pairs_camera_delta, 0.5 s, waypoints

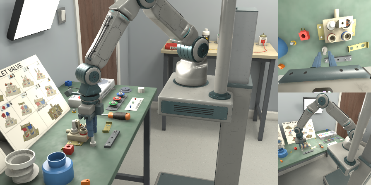R -174 145 1123, 1 93 36, 27 -35 90, 22. Base. Camera 603, 0 -93 -36

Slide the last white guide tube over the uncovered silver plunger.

position x=+0 y=+23 z=+8 rotation rx=-0.1 ry=+0.1 rz=+0.1 | base forward=+0 left=+0 turn_left=+0.0
